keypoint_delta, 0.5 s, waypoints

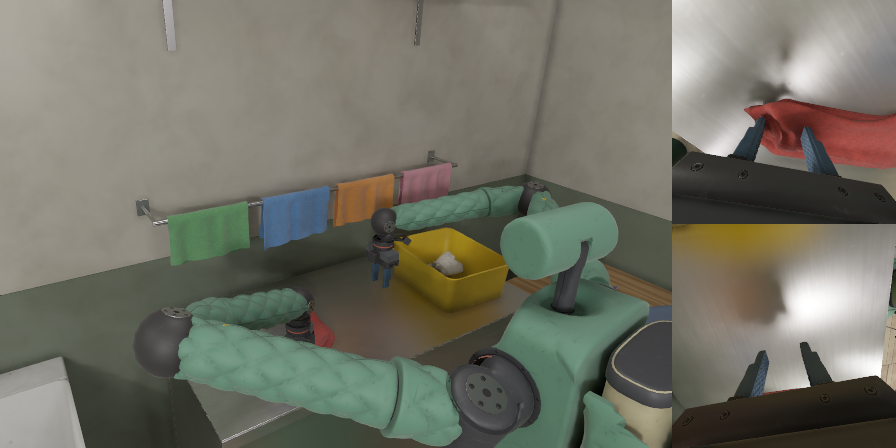R 167 818 1431, 0 100 0, 57 0 -82, 44. L -82 930 1133, 0 100 0, 40 0 92, 50. Base. Camera 948, 1 40 92, 100 -3 0

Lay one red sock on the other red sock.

R500500500 L501502502496501493503501508 B500500500
